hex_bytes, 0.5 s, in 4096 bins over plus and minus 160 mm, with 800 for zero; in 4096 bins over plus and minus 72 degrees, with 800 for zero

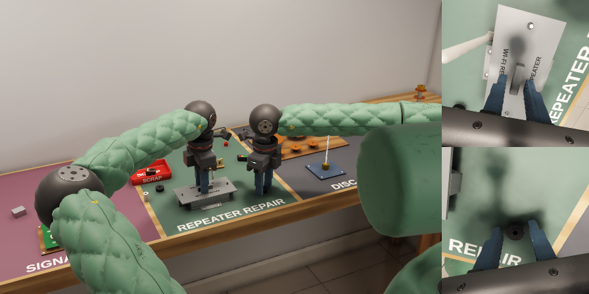R 108 762 1189, 0 100 0, 58 0 82, 38. L -65 735 1157, 0 100 0, 39 0 -92, 26. Camera 1560, -1 47 88, 100 2 0

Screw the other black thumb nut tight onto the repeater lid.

7FD7FC7C3800800800FFD7F87FF7C47FF8007F9C3A
